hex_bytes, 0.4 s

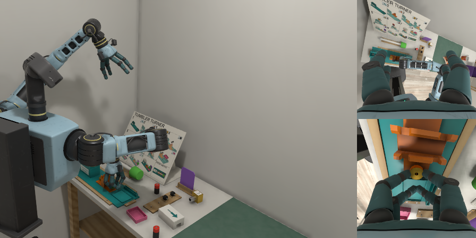R -250 880 1350, 9 99 -6, 60 0 80, 18, tips 18 -17 130, 19 18 130, -19 5 128, -19 -5 127. L -254 330 1437, 47 87 16, 81 -36 -47, 112, tips 19 66 131, 19 -66 131, -19 -66 131, -19 66 131. Base. Camera 1697, 2 35 94, 100 -7 0

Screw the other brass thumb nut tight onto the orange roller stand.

8047F380180D804892C637FD6F38568009A58BA8009228928006DC891800800800800800800000800800800800800800800800800800800800800800800
